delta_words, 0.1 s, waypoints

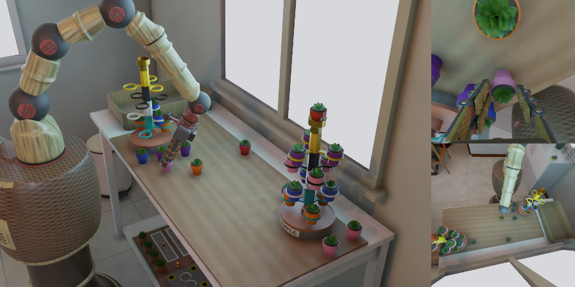R -199 926 1487, -47 88 9, -18 0 -98, 47. Base. Camera 992, -1 50 87, 100 2 0

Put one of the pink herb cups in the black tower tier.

R right 30 up 68 away 30 tipaway 0 close 2 B500501500
